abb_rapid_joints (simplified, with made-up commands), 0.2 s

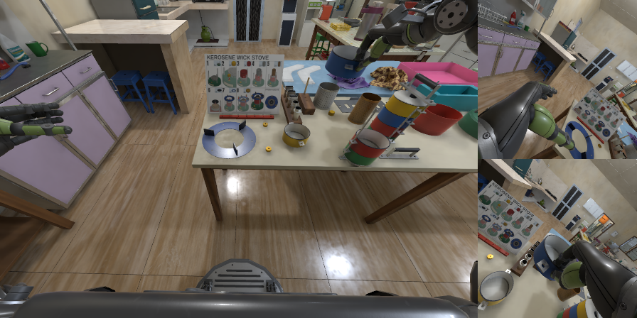R joints 114 58 -93 82 79 -57 24, 630 -354 360, 34 2 -94, 94 6 34, 0, tips 15 40 124, 23 51 126, 6 51 125, -10 43 56, -22 41 51. L joints 1 46 58 139 72 -85 88, 371 378 347, 69 -65 -32, -68 -74 4, 96, tips 15 12 123, 21 -106 124, 4 -106 125, -13 -107 122, -28 -104 102. Torso joints 337. Base. Camera 99 1 542, 65 1 -76, 1 -100 0
T_ROB_R: MoveAbsJ [114.0,58.1,-92.6,81.7,78.7,-56.5,24.2], v10, fine, tool0;
T_ROB_R: g_MoveTo 0.0;
T_ROB_R: Set_thumb [15.1,40.2,123.7];
T_ROB_R: Set_index [23.4,50.8,125.6];
T_ROB_R: Set_middle [6.4,51.4,124.8];
T_ROB_R: Set_ring [-10.3,42.6,56.1];
T_ROB_R: Set_little [-21.9,41.5,51.1];
T_ROB_L: MoveAbsJ [0.8,46.0,57.6,139.1,71.6,-85.3,88.1], v10, fine, tool0;
T_ROB_L: g_MoveTo 96.0;
T_ROB_L: Set_thumb [15.0,12.0,123.1];
T_ROB_L: Set_index [21.1,-105.6,124.2];
T_ROB_L: Set_middle [3.9,-106.2,125.3];
T_ROB_L: Set_ring [-12.6,-106.9,121.5];
T_ROB_L: Set_little [-28.2,-104.4,102.2];
Set_torso [337.1];
Set_base [0.0,0.0,0.0];

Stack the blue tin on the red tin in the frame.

T_ROB_R: MoveAbsJ [115.8,59.7,-95.1,87.0,69.3,-61.0,38.1], v150, fine, tool0;
T_ROB_R: Set_thumb [28.7,87.6,90.5];
T_ROB_R: Set_index [16.3,25.0,111.0];
T_ROB_R: Set_middle [3.4,24.5,104.1];
T_ROB_R: Set_ring [-10.7,42.2,55.7];
T_ROB_R: Set_little [-21.5,41.4,51.1];
T_ROB_L: MoveAbsJ [0.8,45.9,57.6,139.2,71.6,-85.3,88.0], v10, fine, tool0;
Set_base [0.0,-0.1,0.0];
